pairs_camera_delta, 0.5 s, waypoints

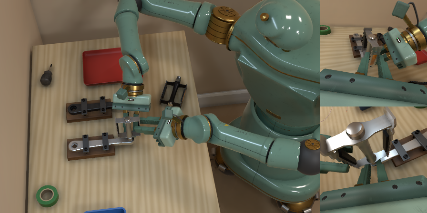R -91 80 1630, -6 98 19, -99 -8 8, 16. L -57 55 1573, -86 -3 51, 34 -77 54, 22. Camera 2216, -2 -58 -81

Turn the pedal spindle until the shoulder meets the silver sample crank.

R: position x=+6 y=+7 z=-5 rotation rx=-0.3 ry=+18.9 rz=+27.7 grip=-7 | L: position x=-8 y=+19 z=-13 rotation rx=+0.4 ry=+7.9 rz=+10.9 grip=-2
